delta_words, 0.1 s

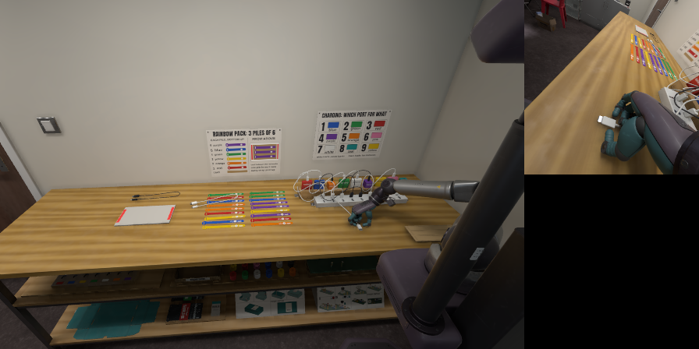R 463 822 864, -1 97 -23, -100 1 8, 15, tips 17 26 106, 17 68 108, 6 44 74, -10 40 66, -22 39 59. Base. Camera 823, 0 52 85, 100 0 0

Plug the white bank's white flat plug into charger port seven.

R left 2 down 5 near 2 tipnear 11 ccw 3 tipleft 1 open 1t500500500i500501500m500501499r500500500l500500500 B500500500
